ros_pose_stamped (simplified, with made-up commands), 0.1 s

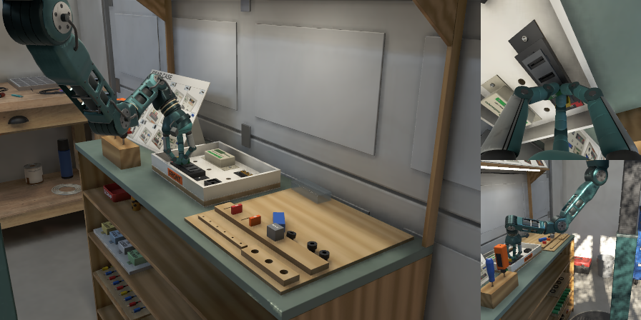R 499 251 900, 7 -1 -100, -48 88 -4, 3, tips 0 -12 151, 6 4 151, -9 5 151. Base. Camera -148 -1057 1389, 52 79 -32, 83 -56 -1
pose: {position: {x: 0.4986, y: 0.2505, z: 0.8998}, orientation: {x: -0.249, y: 0.968, z: -0.014, w: 0.035}}
gripper: {position: 0.0029}
thumb: {thumb_x: 0.0000, thumb_y: -0.0116, thumb_z: 0.1511}
index: {index_x: 0.0064, index_y: 0.0037, index_z: 0.1506}
middle: {middle_x: -0.0089, middle_y: 0.0051, middle_z: 0.1512}
base: {forward: 0.0000, left: 0.0000, turn_left: 0.000}

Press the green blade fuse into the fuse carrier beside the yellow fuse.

pose: {position: {x: 0.4998, y: 0.2508, z: 0.8922}, orientation: {x: -0.251, y: 0.968, z: -0.018, w: 0.027}}
gripper: {position: 0.0119}
thumb: {thumb_x: 0.0000, thumb_y: 0.0082, thumb_z: 0.1394}
index: {index_x: -0.0155, index_y: -0.0092, index_z: 0.1336}
middle: {middle_x: 0.0157, middle_y: -0.0096, middle_z: 0.1325}
base: {forward: 0.0001, left: 0.0000, turn_left: 0.000}
